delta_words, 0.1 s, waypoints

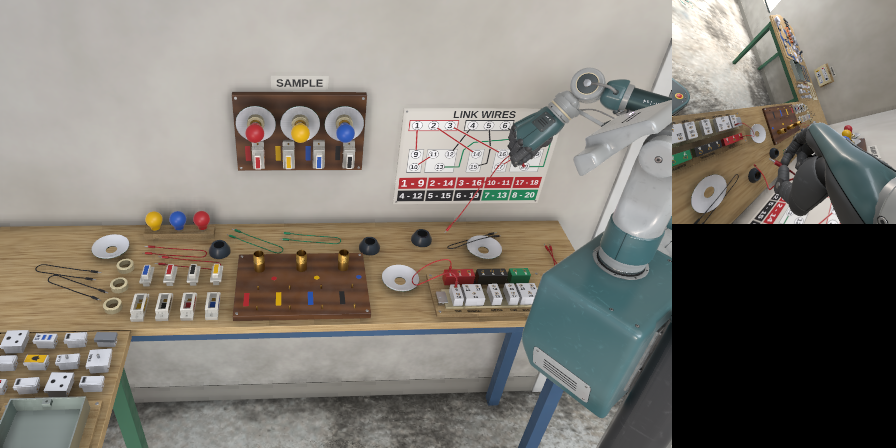R 450 735 1159, -18 95 27, -83 1 -56, 0, tips 18 39 106, 19 52 108, 7 45 63, -10 43 56, -22 42 50. Base. Camera 1916, 2 63 78, 100 -3 0

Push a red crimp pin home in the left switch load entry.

R left 79 down 31 away 15 ccw 2t505527478i507475477m500499500r500500500l500500500 B500500500
